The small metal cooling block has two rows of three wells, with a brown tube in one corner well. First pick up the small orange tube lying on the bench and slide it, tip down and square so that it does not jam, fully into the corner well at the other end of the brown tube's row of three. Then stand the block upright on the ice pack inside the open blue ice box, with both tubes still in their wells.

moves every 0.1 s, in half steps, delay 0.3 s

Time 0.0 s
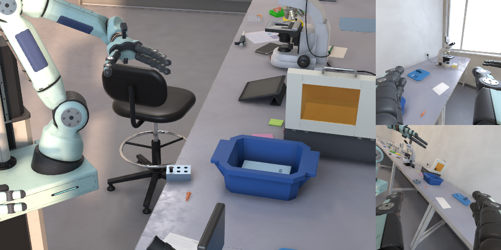C528 R385719567587512547548466419152t500408677i515590678m485590678e290652591 L459679676535511407407494464152t500592677i515409678m485409678e355641714

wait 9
L503502499
L516512497502502501500t500496500i500504500m500504500
L533526496504502499500t500493500i500508500m500508500
L553542492506504500500t500490500i500510500m500510500
L567552489506506500500t500490500i500510500m500510500
L575560485509506499500t500491500i500510500m500510500
L580566482513506498500t500493500i500510500m500510500
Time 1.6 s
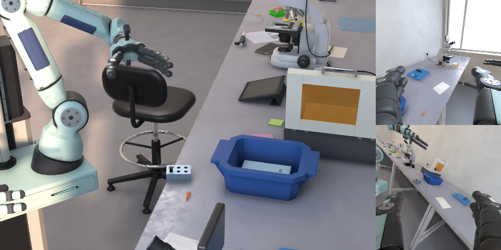C528 R385719567587512547548466419152t500408677i515590678m485590678e290652591 L463683675534513407406495465148t500587677i515416678m485416678e365637718

L579568478515504499500t500494500i500511500m500511500
L578568473515504499500t500494500i500511500m500511500
L577570466518502497500t500493500i500511500m500511500
L570570460520498498500t500493500i500511500m500511500
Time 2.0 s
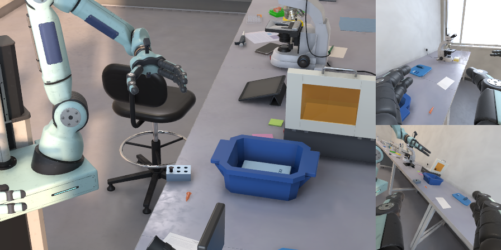C528 R385719567587512547548466419152t500408677i515590678m485590678e290652591 L477694672529518406405498470127t500576677i515427678m485427678e383633723

L559570450523492499500t500492500i500511500m500511500
L544566443525484502500t500492500i500511500m500511500e527500484
L523554444523476506500t500491500i500512498m500512498
L503542453520468511500t500491500i500512493m500512493
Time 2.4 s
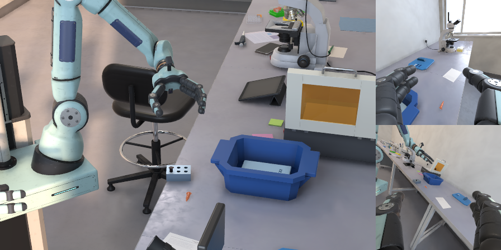C528 R385719567587512547548466419152t500408677i515590678m485590678e290652591 L494712664527531409404502472103t500567677i515442678m485442678e408633726

L492530461515466513500t500491500i500512488m500512488
L485526470512464515500t500491500i500510485m500510485
L485522476509464516500t500491497i500510488m500510488
L484520480509466518500t500490492i500509493m500509493
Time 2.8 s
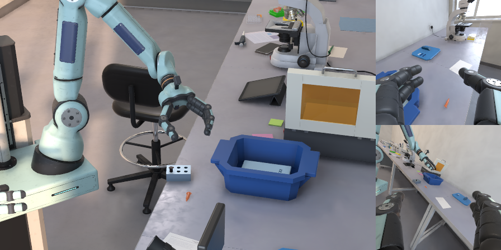C528 R385719567587512547548466419152t500408677i515590678m485590678e290652591 L499722654537544418409503460081t500558677i515455676m485455676e408633723

L484518484507468517500t500489487i500510498m500510498
L485520487504468518500t500490485i500510500m500510500
L487518489504466518500t500490489i500505500m500505500
L489518490504468518500t500491494i500505500m500505500
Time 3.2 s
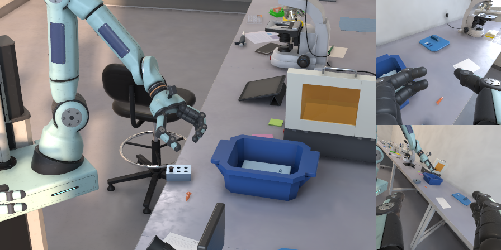C528 R385719567587512547548466419152t500408677i515590678m485590678e290652591 L496728648551555434423495436052t500544672i515469660m485469660e396632717

L490520492504468518500t500492498
L492520493504468520500t500494500i500503500m500503500
L495520496502468520500t500495500
L494522498502470520500t500494500
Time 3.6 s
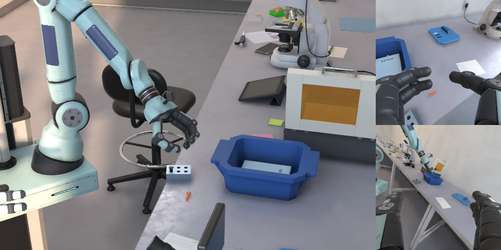C528 R385719567587512547548466419152t500408677i515590678m485590678e290652591 L494732647557563447439489421034t500533659i515476660m485476660e392632714

L496524499502468520500t500495500
L496524499501470522500t500499499i500501499m500501499e560504516
L501524503503470522500t500498499i500503499m500503499e562506510
L501526503503470522500t500501500i500501500m500501500e560508503
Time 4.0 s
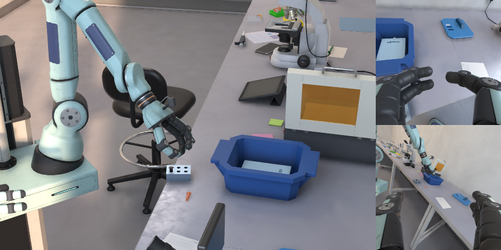C528 R385719567587512547548466419152t500408677i515590678m485590678e290652591 L493736646558572462461483410024t500526659i515479660m485479660e399632719

L503526503501468522500t500499500i500499500m500499500e559510499
L503526505501470522500t500499501
L506528508501470522500
L508528507501470522500
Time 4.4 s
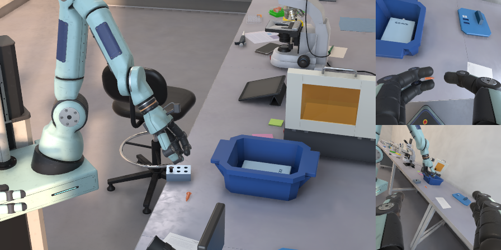C528 R385719567587512547548466419152t500408677i515590678m485590678e290652591 L492742647552581475485480403019t500523658i515481660m485481660e411633721

L508530507501470522500
L508530507501470523500
L511530510501470523500
L513532511501472523500
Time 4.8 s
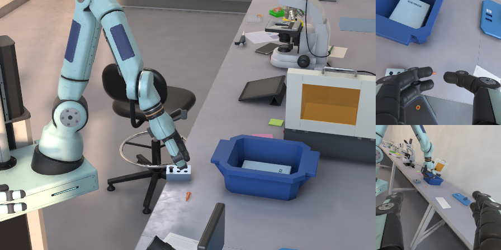C528 R385719567587512547548466419152t500408677i515590678m485590678e290652591 L493748649543589486511480403020t500522659i515479660m485479660e425636722

L513532511501472523500
L513532511501472523500
L513532511501472523500
L515532511501472523500
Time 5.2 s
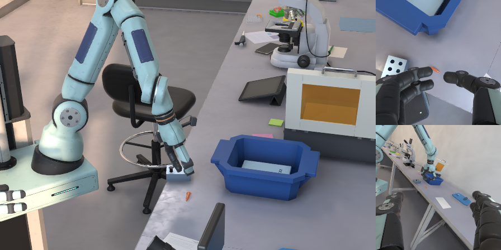C528 R385719567587512547548466419152t500408677i515590678m485590678e290652591 L495755651528596495537485408020t500522659i515479660m485479660e445645724

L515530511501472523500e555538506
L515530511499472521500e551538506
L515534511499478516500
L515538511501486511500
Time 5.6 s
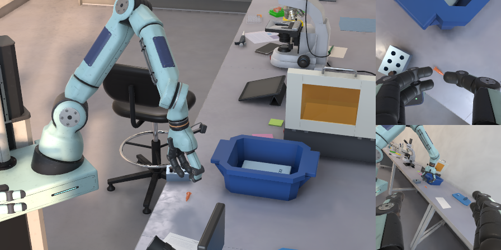C528 R385719567587512547548466419152t500408677i515590678m485590678e290652591 L497761653513599499555492417020t500522659i515479660m485479660e454650724

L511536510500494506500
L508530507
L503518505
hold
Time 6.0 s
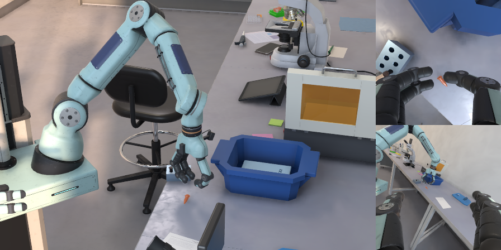C528 R385719567587512547548466419152t500408677i515590678m485590678e290652591 L500768656501600500568500427020t500522659i515479660m485479660e464658725

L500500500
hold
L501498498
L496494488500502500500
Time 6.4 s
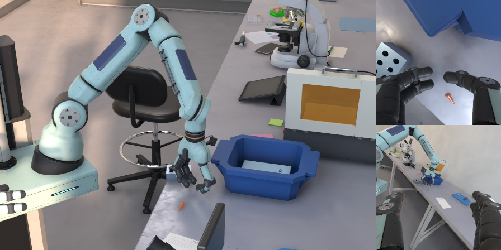C528 R385719567587512547548466419152t500408677i515590678m485590678e290652591 L501773657499600500568500427020t500522659i515479660m485479660e466660726

L490488473500504500500
L485484457500508500500
L482484448500510500500
L482492448500514500500
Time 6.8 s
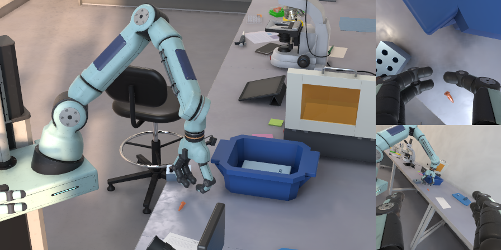C528 R385719567587512547548466419152t500408677i515590678m485590678e290652591 L500771654500600500567500426020t500522659i515479660m485479660e466660724

L485502457500514500500
L490512473500512500500
L496514488500510500500
L499510496
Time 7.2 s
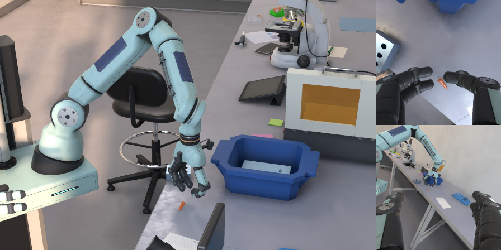C528 R385719567587512547548466419152t500408677i515590678m485590678e290652591 L497770645500600500561500421020t500522659i515479660m485479660e468661720

hold
hold
hold
L492508497
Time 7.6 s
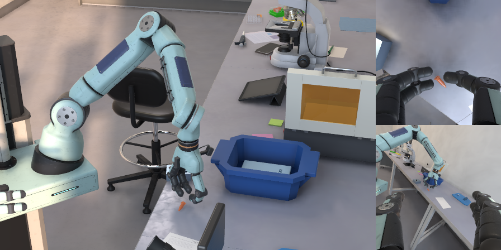C528 R385719567587512547548466419152t500408677i515590678m485590678e290652591 L496772642499600500557501418020t500522659i515479660m485479660e471664718

L486516491
L483524488e513514494
L487524489
L491522495
L496516499
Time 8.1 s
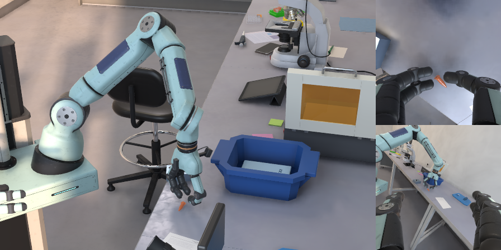C528 R385719567587512547548466419152t500408677i515590678m485590678e290652591 L495774641499600500557501418020t500522659i515479660m485479660e472665717

hold
hold
hold
L500502500
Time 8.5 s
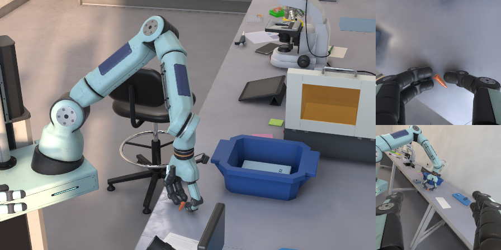C528 R385719567587512547548466419152t500408677i515590678m485590678e290652591 L493778640499600500557501418020t500522659i515479660m485479660e474667716

L500504500t500498500i500501500m500501500
Lt500495500i500505500m500505500
hold
Lt500496500
Lt500497500i500504500m500504500
Li500504501m500504501
Lt500497501i500504501m500504501
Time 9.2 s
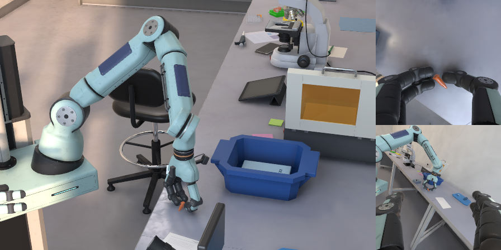C528 R385719567587512547548466419152t500408677i515590678m485590678e290652591 L493778640500600500557500418013t500518658i515483660m485483660e474667716

Lt500497501i500504501m500504501
Lt500496500i500505500m500505500
Lt500501500i500505500m500501500
Lt500500499i500500499m500501499
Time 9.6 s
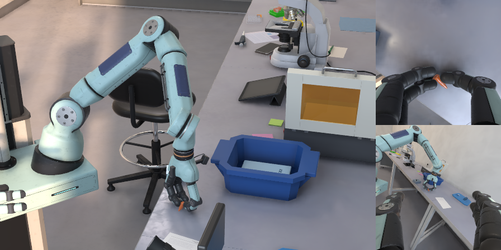C528 R385719567587512547548466419152t500408677i515590678m485590678e290652591 L493778640500600500557500418004t500514658i515487660m485487660e474667716

Lt500498499i500500499m500502499
L502502501
L502498501
L500494500t500498499i500501500m500503499
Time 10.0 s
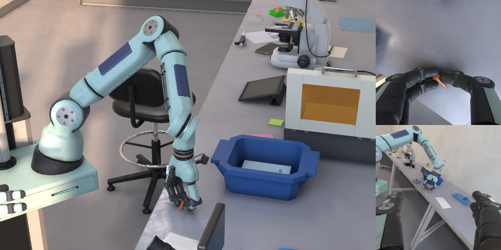C528 R385719567587512547548466419152t500408677i515590678m485590678e290652591 L493778640500600500557500418001t500514658i515492660m485489660e474667716

L500486500
L500478500t500498499
L500470500
L500468500i500501500
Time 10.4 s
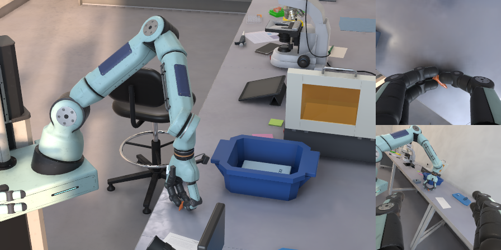C528 R385719567587512547548466419152t500408677i515590678m485590678e290652591 L493778640499600500557501418000t500513658i515491659m485489660e474667716

L500470500m500504499
L500476500
hold
L500496500m500504498
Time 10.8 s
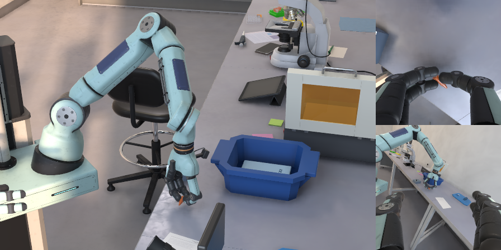C528 R385719567587512547548466419152t500408677i515590678m485590678e290652591 L493772640500600500557500418000t500512658i515492659m485489660e471664716

hold
hold
L500496513506502496500
L502490526511506491500
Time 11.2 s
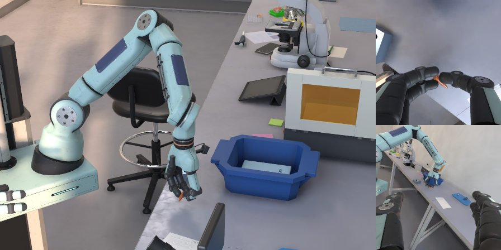C528 R385719567587512547548466419152t500408677i515590678m485590678e290652591 L493769640500600500557500418000t500512658i515492659m485489661e470662717

L503484537518508485500
L502480545521510482500
L501478549526512479500e475476494
L502478551528514478500e480482491
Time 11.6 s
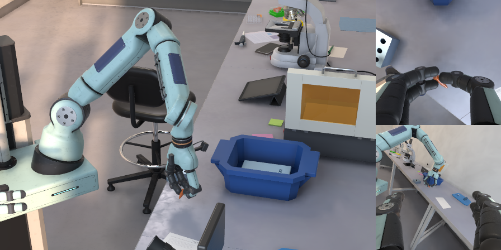C528 R385719567587512547548466419152t500408677i515590678m485590678e290652591 L493768643504600506555503416000t500512658i515492659m485489660e468661717

L503480549529514476500
L503484547529512476500
L502486545529512476500
L501488542529514476500
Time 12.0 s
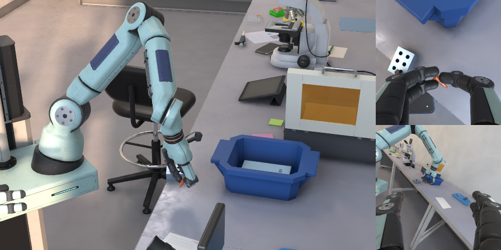C528 R385719567587512547548466419152t500408677i515590678m485590678e290652591 L494763656522594525547512413000t500512658i515493659m485489660e461655715

L502490539531514477500
L501492536531512477500
L499494534528512478500
L500496532529512476500
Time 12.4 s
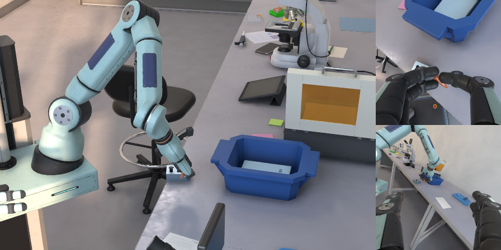C528 R385719567587512547548466419152t500408677i515590678m485590678e290652591 L495760664539584538542521412000t500512658i515493659m485489660e459653712

L499498529529512476500e520520458
L500500525529514476500
L501502523530514478500
L500504519529512476500
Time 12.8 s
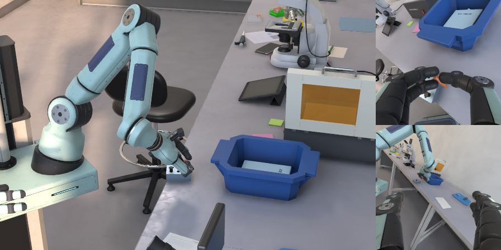C528 R385719567587512547548466419152t500408677i515590678m485590678e290652591 L495758671556567550539532414000t500512658i515493659m485489660e460654705

L499506516529512476500
L497508514529512476500
L498510512528512478500e510540419
L499510508528512478500e504544417
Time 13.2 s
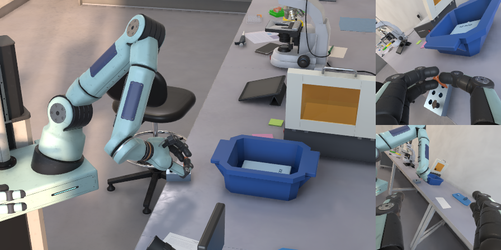C528 R385719567587512547548466419152t500408677i515590678m485590678e290652591 L496758676570545555537544418000t500512658i515493659m485489660e464659695

L500510506523510480500e497540421
L499510504520510484500e485530423
L497506501515506488500e482520439
L498504499509504492500
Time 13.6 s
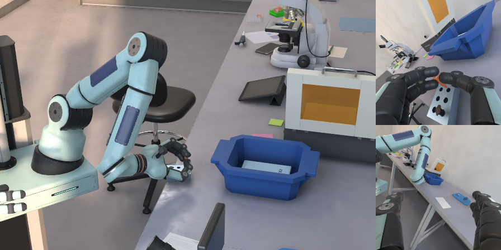C528 R385719567587512547548466419152t500408677i515590678m485590678e290653591 L496760678581519555538555425000t500512658i515493659m485489660e466669674

L500502500506502496500
hold
L500500500500500500500
L500500500
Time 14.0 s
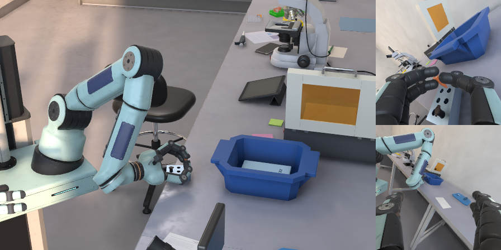C528 R385719567587512547548466419152t500408677i515590678m485590678e290653591 L496761678584510553538558428000t500512658i515493659m485489660e463672666

hold
L499506502
L497508501t500498500m500505497
L498510499
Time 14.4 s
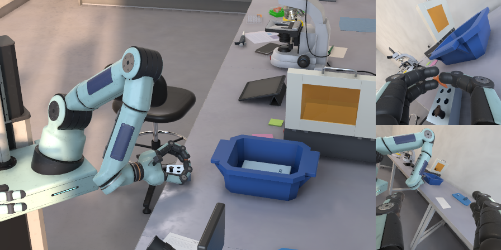C528 R385719567587512547548466419152t500408677i515590678m485590678e290653591 L496761679584509553538558428000t500512658i515493659m485489660e463672665

L498508499
L500508500
L500510500
L500512500
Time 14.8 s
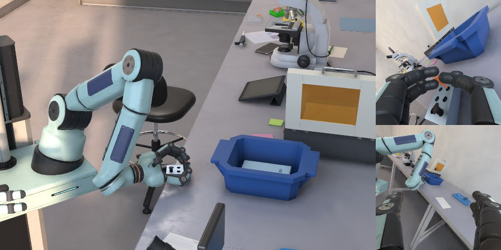C528 R385719567587512547548466419152t500408677i515590678m485590678e290653591 L496762679584509553538558428000t500512659i515493659m485490660e463674663

L500512500
L500510500
L498510499
L499508497
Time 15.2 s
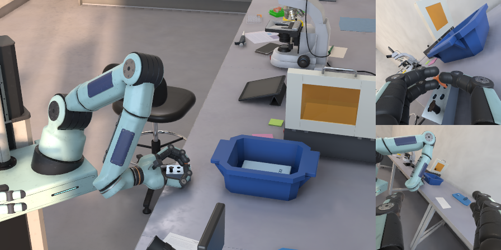C528 R385719567587512547548466419152t500408677i515590678m485590678e290653591 L496765679584509553538558429000t500512659i515493659m485490660e464676662

L497502497
hold
hold
hold
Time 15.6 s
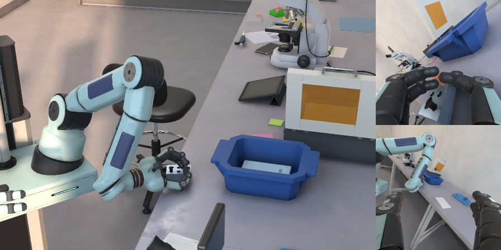C528 R385719567587512547548466419152t500408677i515590678m485590678e290652591 L495766678584509553539558429000t500512659i515493659m485490660e464677660

L501500498m500503498
L499500497t500499500m500501500
Lt500501500m500499500
L498500499i500499500
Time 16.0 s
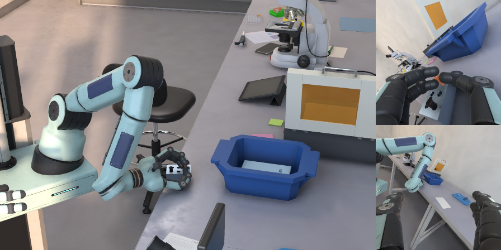C528 R385719567587512547548466419152t500408677i515590678m485590678e290653591 L495766678584509553538558428000t500512659i515493659m485490660e464677660

Lt500501500i500498500m500499500
Lt500502500m500499500
Lt500504500i500496500m500497500
Lt500506500i500492501m500493500
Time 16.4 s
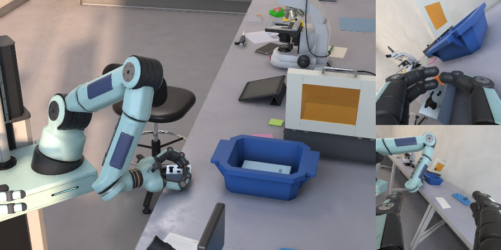C528 R385719567587512547548466419152t500408677i515590678m485590678e290653591 L495766678584509553538558428001t500513659i515492659m485489660e463677659

Li500492501
Lm500496500
hold
hold
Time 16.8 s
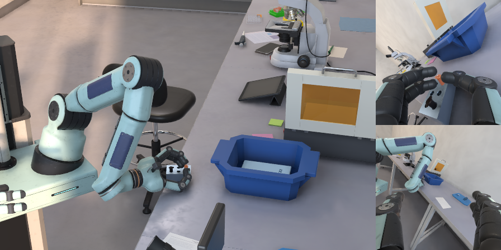C528 R385719567587512547548466419152t500408677i515590678m485590678e290653591 L495766678584509553538558428010t500518659i515487660m485485660e464677659

Li500499500
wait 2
L499486502501500504500
L499474504499500508500
L498472506494500517500
L496478505491502527500t500501500i500499500m500498500
